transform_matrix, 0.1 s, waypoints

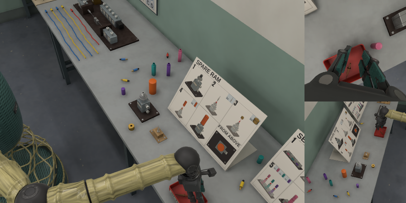R 947 -554 55, 24 -9 -97, -34 -94 0, 34. Base. Camera 702 -1033 1130, 10 67 -74, 99 -15 0
matrix: 0.911 -0.335 0.239 0.947 -0.324 -0.942 -0.087 -0.554 0.255 0.002 -0.967 0.055; gripper: 0.034
base: 0.000 0.000 0.000

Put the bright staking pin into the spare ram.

matrix: 0.911 -0.335 0.240 0.947 -0.323 -0.942 -0.088 -0.554 0.256 0.002 -0.967 0.101
base: 0.000 0.000 -0.001
